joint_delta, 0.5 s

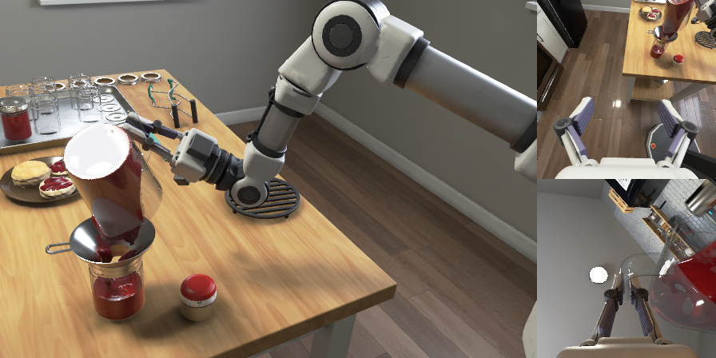R joints 113 12 93 -27 97 150, 747 -274 1224, 86 25 44, 1 86 -51, 9. L joints 165 35 124 44 -12 78, 545 268 1256, 58 -51 -64, -66 -75 0, 96. Torso joints 785. Camera 365 409 1596, 18 -84 -51, -96 -26 8

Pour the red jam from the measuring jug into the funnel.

R500498501505503506491 L501501501499501501500
